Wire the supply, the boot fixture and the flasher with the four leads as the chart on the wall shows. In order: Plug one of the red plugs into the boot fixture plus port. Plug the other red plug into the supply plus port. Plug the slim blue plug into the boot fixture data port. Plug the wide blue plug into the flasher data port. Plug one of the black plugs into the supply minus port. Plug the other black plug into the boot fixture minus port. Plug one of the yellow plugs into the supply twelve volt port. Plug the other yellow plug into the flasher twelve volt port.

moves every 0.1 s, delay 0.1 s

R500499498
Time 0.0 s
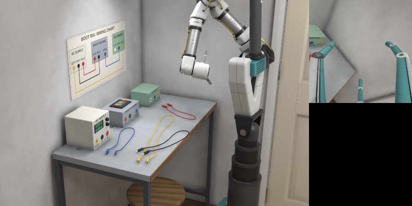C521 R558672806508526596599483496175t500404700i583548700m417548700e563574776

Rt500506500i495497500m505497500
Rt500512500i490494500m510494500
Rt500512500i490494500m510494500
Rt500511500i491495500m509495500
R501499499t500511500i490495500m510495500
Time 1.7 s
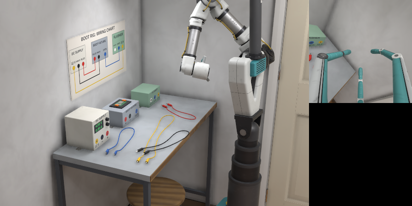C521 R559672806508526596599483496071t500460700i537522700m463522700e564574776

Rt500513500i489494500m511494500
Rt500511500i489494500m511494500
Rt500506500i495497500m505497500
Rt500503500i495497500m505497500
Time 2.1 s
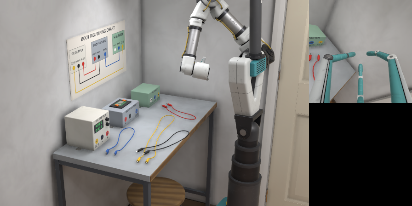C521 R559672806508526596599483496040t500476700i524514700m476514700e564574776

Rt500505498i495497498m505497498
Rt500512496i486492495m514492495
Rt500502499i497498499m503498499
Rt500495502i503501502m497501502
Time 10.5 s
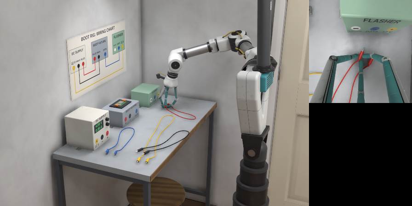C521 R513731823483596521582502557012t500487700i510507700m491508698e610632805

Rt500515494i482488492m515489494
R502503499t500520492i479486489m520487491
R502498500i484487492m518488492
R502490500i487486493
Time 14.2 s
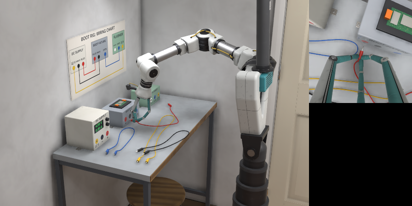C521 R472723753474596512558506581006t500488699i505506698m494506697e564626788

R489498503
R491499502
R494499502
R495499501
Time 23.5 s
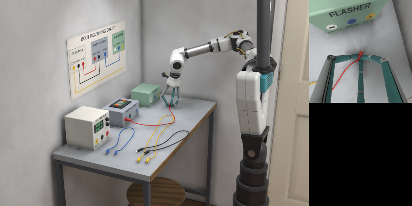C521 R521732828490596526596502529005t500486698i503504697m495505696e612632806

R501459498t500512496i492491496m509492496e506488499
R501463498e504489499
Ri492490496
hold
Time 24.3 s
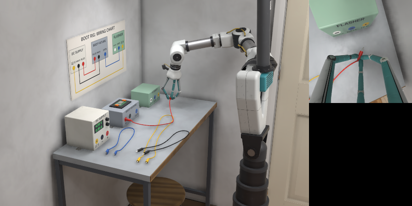C521 R521720828490596526596502529006t500486698i504504698m494505697e615628805

R491497476502496505500i493489495m509490495
R484496459503493508500
R478495445504490511500
R474495438504488512500e497496499
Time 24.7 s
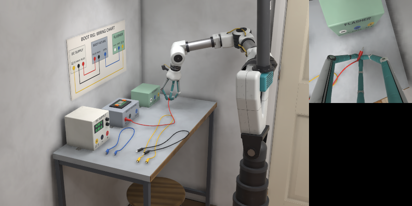C521 R518720822485595527594505532006t500485698i504504698m494505697e615628805

R472496435504488513500
R472496435504488512500i494489496
R472497434503488511500
R472497435502488510500e476498497
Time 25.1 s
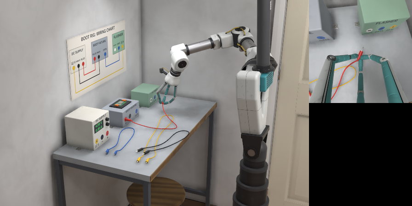C521 R508718802469590529588516545006t500485698i504503698m494504697e612627805

R472497435501488509500e469496495
R471497435500488507500e464495493
R471497435500487505500e460495491
R470498435499488503500e456497489
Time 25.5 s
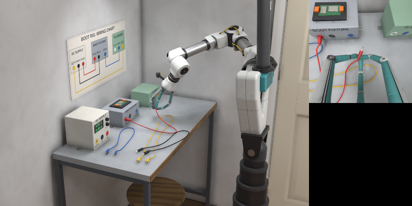C521 R497717781456586526579524557006t500485698i504503698m494504697e602625803

R470499436499488502500t499514496i495490497e455498487
R470499436498488500500e454498484
R470499436498488499500e451497481
R469499436498489497500
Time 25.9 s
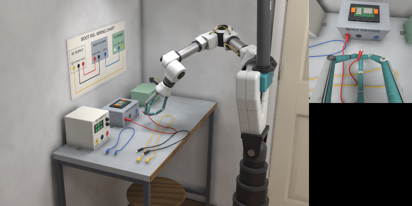C521 R487717759450585519570526567006t500485698i505503698m495504697e586623798

R469500436498489496500
R468499436499489494500
R468501436499489492500
R466501437499489490500e447504460
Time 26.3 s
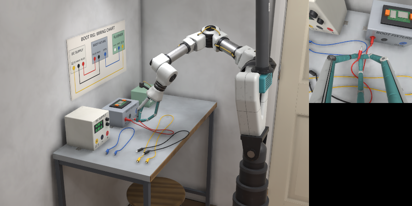C521 R476718738453587511562524575006t500485699i506503699m495504696e568623789

R464503439499489489500
R462504445500490489500
R460507456500491490500
R461508471500494493500
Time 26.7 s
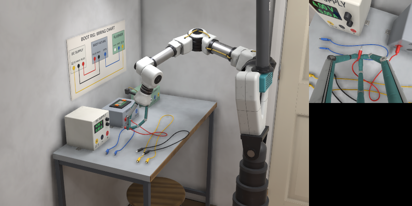C521 R465719718463593505555517582005t500485699i506503699m495504696e550624775

R466507486499496496500m507490496
R475505496
hold
hold
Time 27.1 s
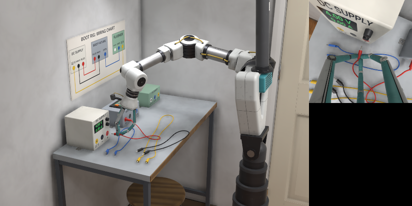C521 R453722711470595503551514585005t500485699i506503699m496503696e541630765

hold
hold
R500499500501500500500t500515495m506490496
hold
R499500500500503500500
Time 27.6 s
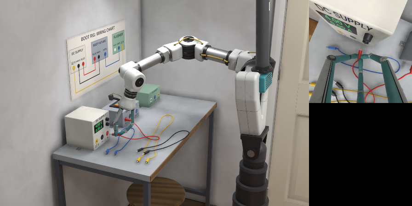C521 R452722711469595502551514585005t500485699i506503699m496503696e540631764

R498500500498507500500
R497501501497512499500
R496501502496514499500
R495501502497513499500
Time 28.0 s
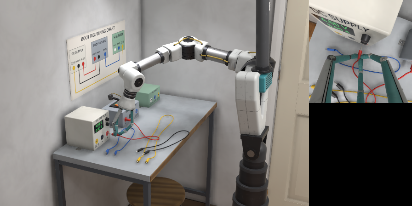C521 R451723712470595503556515581005t500485699i506503699m495503696e540631764

R495500502
R495499501
R496499501
R495499501
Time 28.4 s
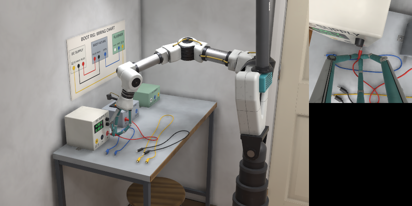C521 R449723713471596504565517574005t500485699i506503699m495503696e539632763

R495499501
R496499501
hold
hold
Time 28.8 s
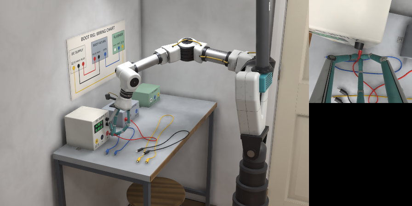C521 R448723713471596504565517574005t500485699i506503699m495503696e538632762

Rt500517494i491489495m508488495
R499499500t500519493i489487493m510486493
Rt500521492i486486492m512485492
Rt500520493
R498499501501500503500t500518493
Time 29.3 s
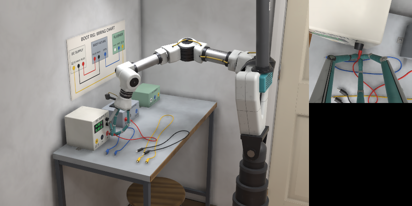C521 R448723714471596504565517574005t500485698i506502698m496503696e538633762

R496499503502500505500
R494499504503500507500
R493499505503500507500t500515495i493489496m508488495
R493500504503500506500t500513496i495491496m506490496
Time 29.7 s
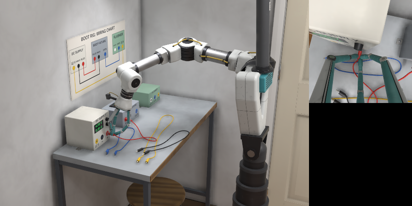C521 R447723714467594505564518574003t500486698i505502698m495503696e539632763

R491499505503501506500t500514496i496491497
R490501506t500506499i493496496m507498498
R489502507t500501501i498499499m505499499
R490503506
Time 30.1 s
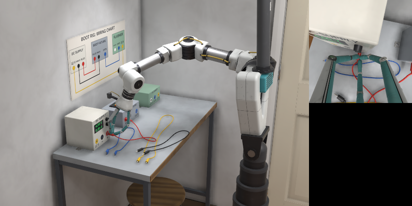C521 R445722715462592507563520575004t500490697i502501697m488504698e539631763

Rt500501500
R502503499
R505503497
R508504495
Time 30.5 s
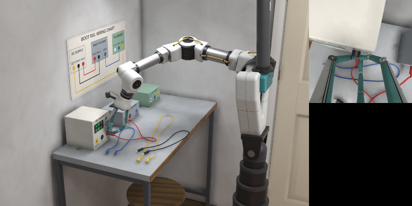C521 R443722716461592508563521575002t500488698i501501697m492505697e539631763

R510504493
R509503493t500501500i502502500m499499500
R507503494t500498501i507505501m495501501
R506502495t500492501i514509502m488505502
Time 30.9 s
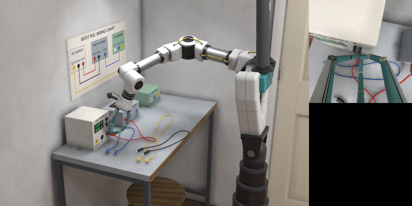C521 R445722715460592508563521575003t500488698i504501697m494505697e539630763

R507500495t500492501i513508502m487505502e501496500
R506499496t500493501m489504502
Rt500498501m497502501
hold
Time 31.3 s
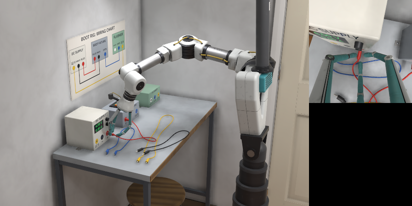C521 R446723714461592508563520575029t500479699i518510699m481510699e540629763

Rt500501500m502499500
Rm501499500
hold
R502499498503498503500t500502500i499500500m502499500
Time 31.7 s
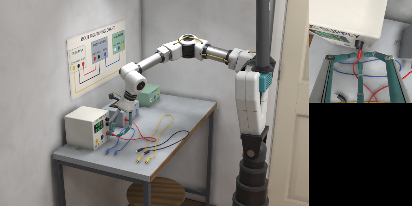C521 R447723714461592508563520575029t500479700i518510699m482510700e540629763

R505501495508494507500t500507498i492496498m508496498
R508503493512490511500t500502500i499500500m502499500
R510504491515488513500t500505499i495497499m505497499
R508503493513490512500t500498501i502501501m498501501
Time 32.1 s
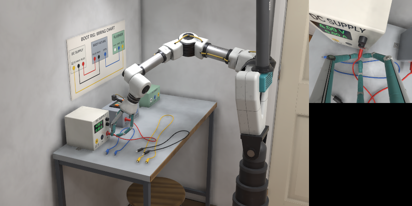C521 R448723713453587513556518581020t500483699i514508698m486508699e540626762

hold
R502500497
hold
Rt500505500i497498500m504498500
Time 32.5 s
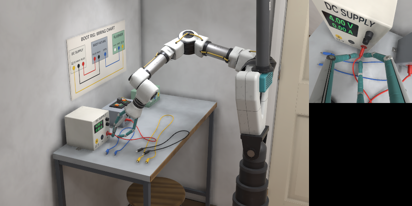C521 R449724712445582517549515586022t500482699i515509699m485509699e539623761

hold
Rt500505500i496498500m504498500
Rt500505500i497498500m504498500
Rt500505500i497498500m504498500
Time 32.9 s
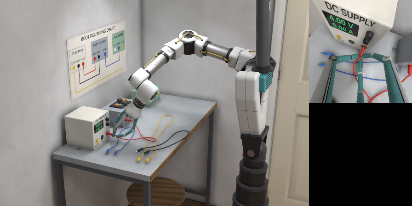C521 R449724712445582517549515586013t500487699i512507699m489506699e539623760

Rt500505500i496498500m504497500
Rt500506500i501500500m504497500
Rt500506500i501500500m504497500
Rt500503499i498498499m502499499
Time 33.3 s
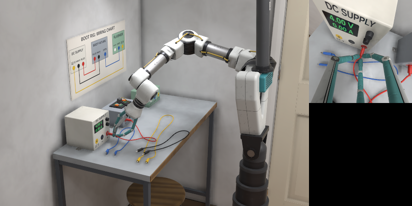C521 R449724712445582517549515586008t500491701i512507700m493505700e539623760

Rt500510496i487492496m511493495
Rt500516493i480488492m518489491
Rm519488491
R499499499t500517493i484486492m519488491
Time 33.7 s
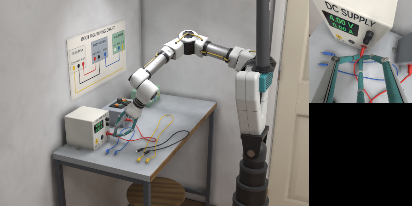C521 R449724712445582517549515586001t500493700i503506698m494505699e539623760

R498499500t500512495i493491496m514491494
R496499501t500508497i498494498m509493496
R494498502
R492498504t500510497i497493498m511493496
